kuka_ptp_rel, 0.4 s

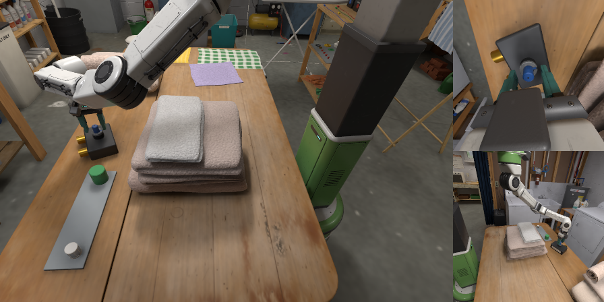R joints 154 -51 -93 68 -52 -79 35, 810 -153 97, 0 0 -100, -98 -17 0, 50. Torso joints 595. Base. Camera 464 635 693, -15 -71 -69, -99 16 5

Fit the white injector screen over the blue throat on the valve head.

PTP_REL {A1 -9.66, A2 -1.89, A3 1.19, A4 9.26, A5 -0.98, A6 -5.13, A7 -4.83}
